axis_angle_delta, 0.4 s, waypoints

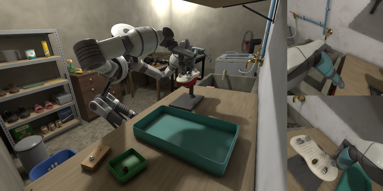R 664 -304 241, 8 0 -100, 99 -8 8, 0, tips 22 44 153, 24 70 155, 9 56 79. L 797 209 222, 19 -71 -68, -97 -23 -3, 119, tips 21 13 152, 30 -130 154, 6 -130 154. Camera 648 -1241 467, -27 89 -37, 96 25 -8

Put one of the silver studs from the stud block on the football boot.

right position: 0.0 0.0 -0.2; thumb: 0.1 0.8 -0.2; index: 0.1 -0.7 -0.2; middle: 0.0 0.0 0.0
left position: 0.0 0.0 0.0
